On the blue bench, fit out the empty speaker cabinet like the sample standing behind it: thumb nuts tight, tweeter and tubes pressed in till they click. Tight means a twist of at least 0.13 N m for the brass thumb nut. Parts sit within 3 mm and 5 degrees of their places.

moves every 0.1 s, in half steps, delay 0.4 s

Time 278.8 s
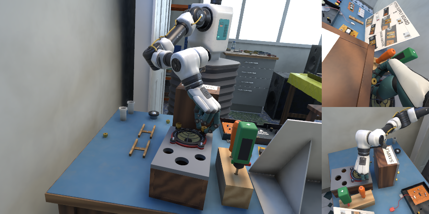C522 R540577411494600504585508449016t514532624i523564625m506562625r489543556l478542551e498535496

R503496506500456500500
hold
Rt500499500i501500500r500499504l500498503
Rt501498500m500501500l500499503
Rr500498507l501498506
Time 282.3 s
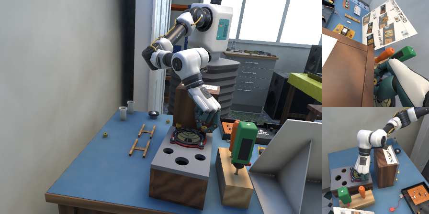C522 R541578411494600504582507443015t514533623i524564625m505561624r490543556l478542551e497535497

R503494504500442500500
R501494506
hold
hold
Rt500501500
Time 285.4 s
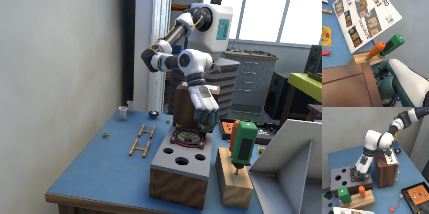C522 R541578411496600506551507414012t513534624i524562625m506559624r489543556l478542551e495537501

R500496500500402500500
R502496502500404500500t500499500r500499501l500499501
R503496506500428500500i499500500r500499502
R503496506500462500500t500498500
Rt501498501m500501501r500500502l500500501
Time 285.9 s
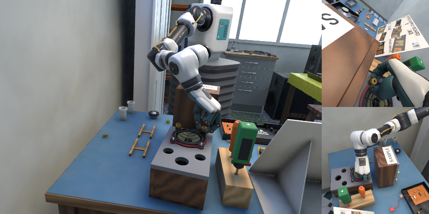C522 R540578410493600502596507473015t513533624i525563625m506562624r489543556l478542551e505534491

Rr500498503l500500503
Rm500501501
Rt501499500r500498503l501498503
Rt501498500r500500502l501498503
R501498506l501499502
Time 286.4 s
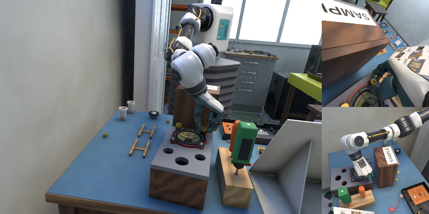C522 R541578410494600499598506521016t513531624i524563625m506562624r490542558l478541552e521530481

R499498506t501498500r500501501
Rr500501501
hold
hold
R501498504498502500500t501502501i500496500m500497500r500500503l501499503
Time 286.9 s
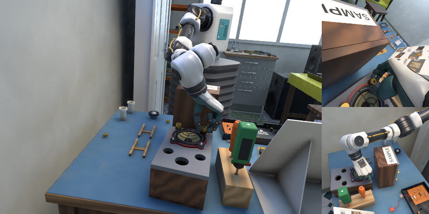C522 R541578410493600499598507520017t514531624i524563625m506563625r490540562l478539557e522530481

R501498504498510500500
R498498502500540500500t500503501
R496498503500572500500t501507498i499496498m500497498l500500499
R497498505500594500500t502516494i498492497m500492496r500500497l500500497
R499496506500596500500t503516493i498490496l501500497
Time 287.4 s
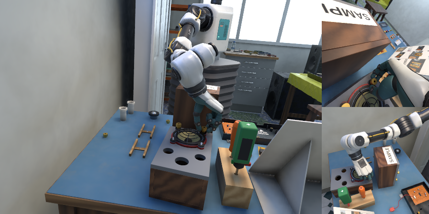C522 R541578410493600498598507520015t515532624i524562626m506562625r490540564l479539559e521530482

R503496506500596498500t503516494i498488496m500490496r500500497l501501497
R503494506498594498500t504516494i498487496m500490496r500500497l501501497
R503494506498594498500t504518493i497486495m500489495
R503494504500592500500t504517493i497488496m499491496r500500497l500500498
R503494504500574500500t504515495i498489497r500501497l500500498
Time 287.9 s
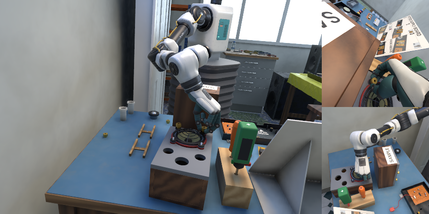C522 R540578411493600503591508460009t514537623i524561625m506560624r490540563l479539557e504535492

R503494504498544500500t504514495i498491497m499493497l500500498
Rt504513496m500494498r500501497l500501498
Rt504510497i498493498m501496499l500501498
Rt504505499i499495499m501498500r500501498
Rt503504499m501499499l500501499
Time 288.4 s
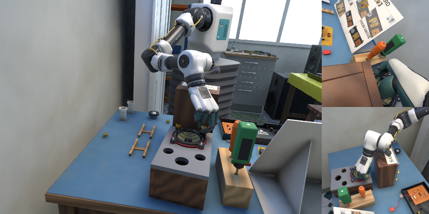C522 R541578411497600507545507411008t514536623i524560625m505558624r490541559l479540554e496538501

Rt503503499i499496498r500502499
R503496504500498500500t501502499i499498499m500499499r500501500
R503496504500496500500t500501500i499500500m500499500r500499500l500499500
R503496504500478500500t499498500i500502500m500502500
R503496504500448500500t500497500i500504500m500503500
R500496502500420500500t500497500i500503500m500503500
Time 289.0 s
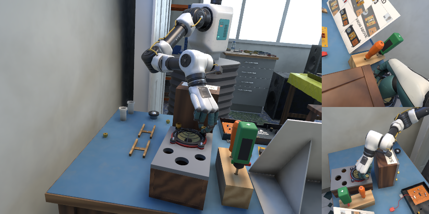C522 R540578411497600506542507409011t515534624i524561626m506559625r490542556l478542551e496539502

R500496502500408500500t500499500
R500496502500406500500
R502496502500404500500
R502496502500404500500
R502496500500402500500
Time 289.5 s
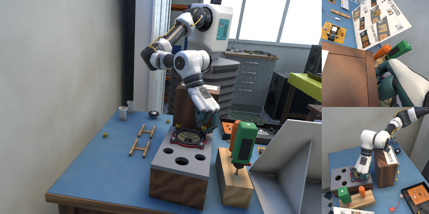C522 R540578411495600505571507430017t515531624i524565626m506562625r490541556l478541551e495536499

R500496502500410500500
R503496504500438500500
Rt499499500
Rt500499500m500501500r500500502l501500501
hold
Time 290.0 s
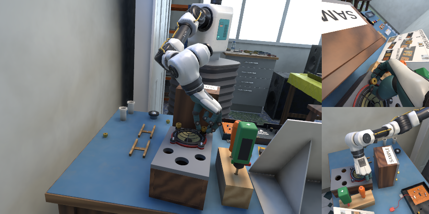C522 R540578410493600500600507501016t515533624i524565626m506563625r490541556l478541551e511533488

hold
Rt500498500l500500501
Rt500501501i500495499m500496500r500499508l500499508
Rt501509498i499493498m500495498r500499507l500499506
R499496504500508500500t503525491i498485495m500488495r500500503l501500503
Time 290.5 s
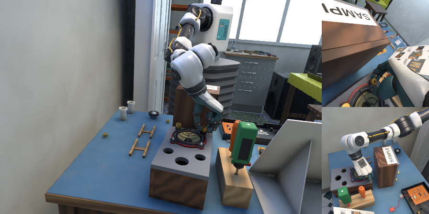C522 R541578410493600499598507520017t515532623i524565626m506563625r490541558l479540552e521530482

R499498504498540500500t504531486i497483494m499486493r500500497l501501498
R499496504498574500500t504526488i498485494m499488494r500500497
R499494506500594500500t503522491i498486495m499491496r500500497l500500498
R501494506500596500500t505521491i497485495r500500497l500500498
R503496506500592500500m501494497l500500498
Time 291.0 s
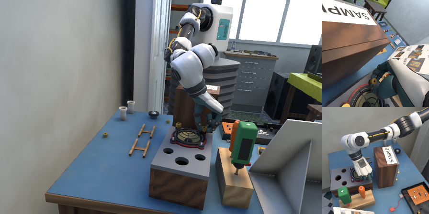C522 R541578410493600499598507516009t515536623i524561625m506559624r490540564l479540558e521530482

R503496506498592500500t506521492m501493498r500500497l500501498
R503496506498592498500t506518494i498487496m501495499l500501498
R503496506498594498500t505515495i498489497m500496499r499501498l500501498
R503496504500576498500t505511496i499491497m500497499l500501498
R505496503500544500500t505507498i498493498m500498500
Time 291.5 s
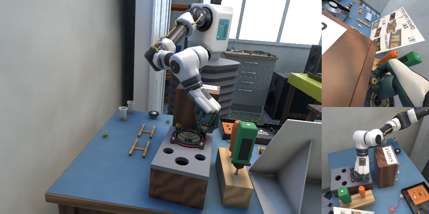C522 R540578410493600504584508446007t513537623i524561625m506557623r491540559l479540554e500535495

Rt505504499i499494498m500499500r500501499
Rt505503499i498495498m500501500r500502499
Rt504502499r500501501l500499501
Rt503502499i499497499m500501500
R502496502500498500500t500501500i500499500m500500501r500499500l500500501
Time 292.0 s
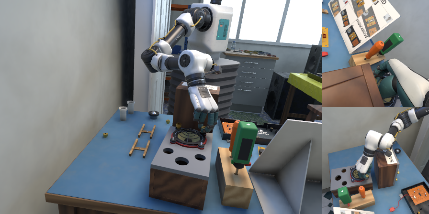C522 R540578411498600506542507409009t513536623i524561626m506558625r490541557l478542551e496538501

R502496502500490500500t498500500i501501500l500501499
R500498502500462500500t498497500i500503500m500503500
R500498502500432502500t499497500i500504500
R500498502500412502500
R502496502500406500500
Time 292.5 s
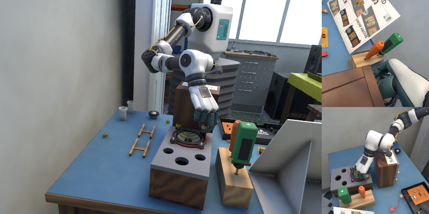C522 R541578411497600506542507409011t516534624i524561626m505559625r490542557l478541552e496539501

R500496500500406500500m500501500
R500496500500404500500
R500496502500404500500r500499502l501499502
R500496502500402500500t500499500i500499500m501501500r500499506l500499503
R501496504500422500500
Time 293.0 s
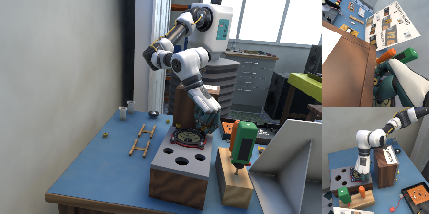C522 R541578411494600504585507448017t514531624i524565626m505562625r490541556l478542551e498535497

R503498504500456500500r500500503l500500502
R501498504500484502500r500500501
Rt500498501l501500501
hold
Rt500502501i500495500m500496501r500500504l501498505
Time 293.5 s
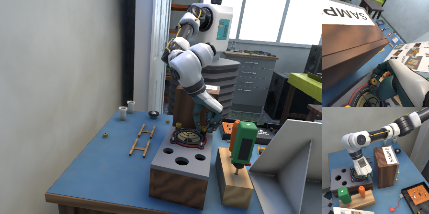C522 R541578410494600499598506517018t515531624i524564626m506564625r490540562l478541554e518531483

R499498504500504500500t501509498i499493499m500495499r500500503l501498504
R499498504500510500500t503526490i497485495m499487495r500501500l500499501
R496498503498540500500t504531485i497483493m499486492r500500497l501500497
R498496502498572500500t503521491i498488495m499491495r500500497
R499494504498594500500t501512496i498491497m500495498r500500497l501501498
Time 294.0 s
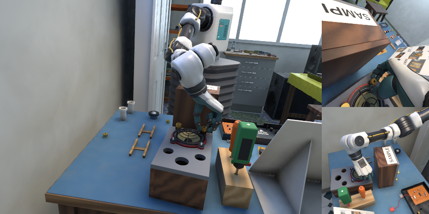C522 R541578410493600499598507521015t515533624i524562626m506562625r490540564l479540557e521530482

R501494504500598500500t501513496i497490497m500494498r500500497l500500498
R501494504500596500500t502514495m500493498l500500498
R501494504500594498500i498489496r500500497l500500498
R501496504498594498500t501512496i499491497m500494498l500501498
R503496504498594500500t501510497i499492498m500495498r500501498l500501498
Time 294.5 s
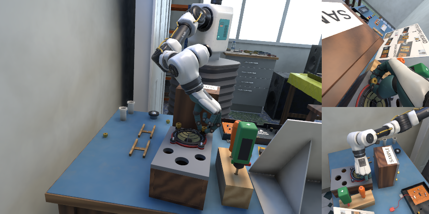C522 R540578411493600502596508474008t515537623i524561625m506560624r490540561l479540555e508534490

R502494502498574500500t501509497r500501498
R502494502500542500500t501508498i498493498m500496499l500501499
Rt501505498i499495498m500498499r499501499l500501499
R500496502t501503499i499496498m500499499r499502499
Rt501502499i499497499m500499499r499502500l500500501
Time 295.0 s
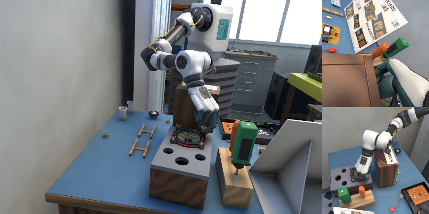C522 R541578411496600506552507415009t515536624i524560626m506560625r490541558l479541552e495536500

Ri499498500r500501501
R501496504500498500500t500501500i500499500m500499500r500499500l500500501
R501496504500492500500t500499500i500501500m500501500l500500499
R500496502500464500500t500497500i500502499m500503500
R500496502500432500500i500502500
R500496502500412500500
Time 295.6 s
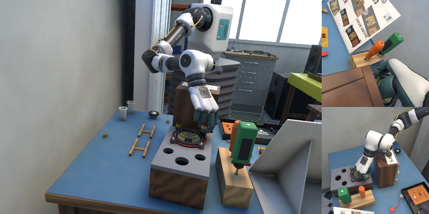C522 R541578411497600507542507409011t515535624i524561626m506560625r490543557l478541552e496539501

R500496502500406500500i500501500
R500496502500404500500
R502496502500404500500
R502496502498404500500
R502496502498404500500
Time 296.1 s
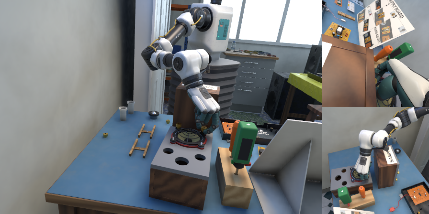C522 R540578411494600505576508436017t515532624i525564626m506563625r490541556l478541551e496535498

R501496504500422500500
R503496504500454500500t499499500
Rr500500502l501500501
R497496505
Rt499499501l501499502
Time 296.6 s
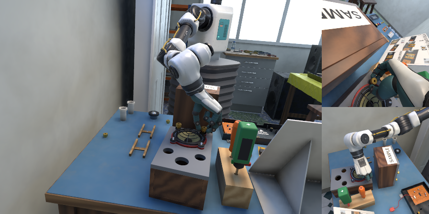C522 R540578410493600499599507508017t516532624i524564625m506563625r490541556l478541551e514533486

Rt500498501r500499502
Rt500502501i499495500m500496500r500499508l500498508
R503498504500502500500t501508498i498494499m500495499r500499507l500499506
R501498504500510500500t503525490i497486495m500488495r500500503l500500503
R498498502500540500500t504530486i497485494m499486493r500500497l501501497
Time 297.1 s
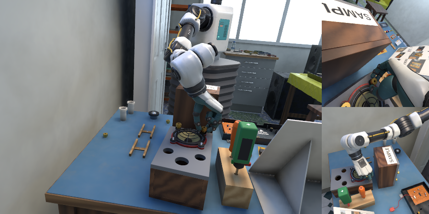C522 R540578410493600498598507521016t515532624i524564625m506563625r490541558l479541552e521530482

R498496502500574500500t503522491i499489496m499491496r500500497l501501497
R499496504500592500500t503523490i498487495m499490495r500500497
R501494506500596500500t503522491m500492497r500500497l500500498
R503496504498594500500t503519492i497488496m501493497
R503496504498594500500t503518493i498489496r500501497l500500498
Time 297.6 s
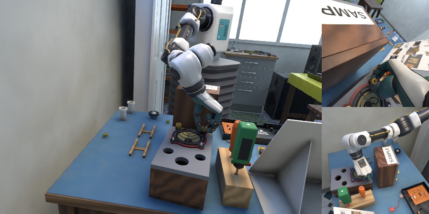C522 R540578410493600500600507505008t515537623i523561625m506559624r490540563l479540556e518532484

R503496504498592498500t503516493i498490496m500493497r500501497l500501498
R502496502500592498500t503515494m500494497l500501498
R502494502500576498500t503514495i498492497r500501498l500501498
R502494502500542500500
Rt504516494i498491497r500501499
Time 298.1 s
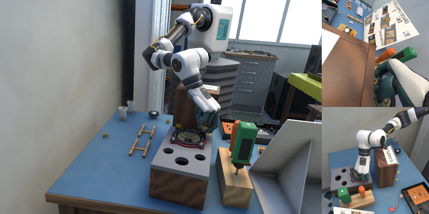C522 R540578411494600505575507434008t514537623i524560625m506559624r490541559l478540553e497535497

Rm500493497r499502499
Rt504517493
hold
hold
hold
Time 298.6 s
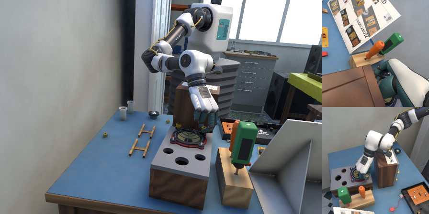C522 R541578411497600506542507409008t514536623i524560625m506559624r490542556l478542551e496539502

R502492500
hold
Rt504518493i498490496
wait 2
Rt502509497i499495499m500496499
R502492502500492500500t500501500i500501500m500500501
R502494502500464500500t500498500i500503500m500502500
R502494502500432500500
R500496502500412500500m500502499
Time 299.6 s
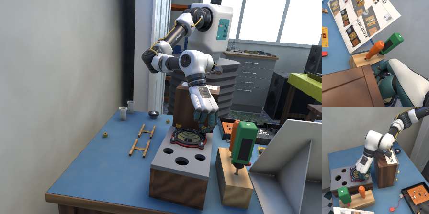C522 R541578411497600507542507410008t514536623i524560624m506559624r489543556l478542551e496539501

R500496502500406500500
R500496502500406500500i500499500
R502496502500404500500m500499500
R500498502500404500500
R500498502500404500500
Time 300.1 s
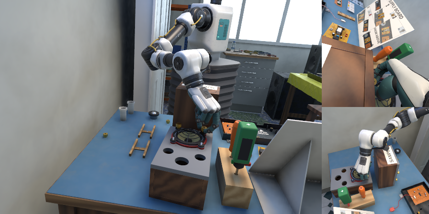C522 R540578411494600505576507436014t514533623i524563625m506562624r489543556l478542551e496535498

R503496504500422500500
R503496506500454500500
R499496506
hold
hold
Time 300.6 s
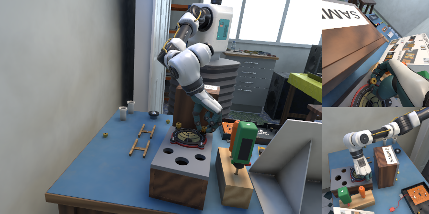C522 R540578410493600500599507508013t514534623i524563625m506561624r489543556l478542551e514533486

hold
hold
hold
R499498506i499498500
hold
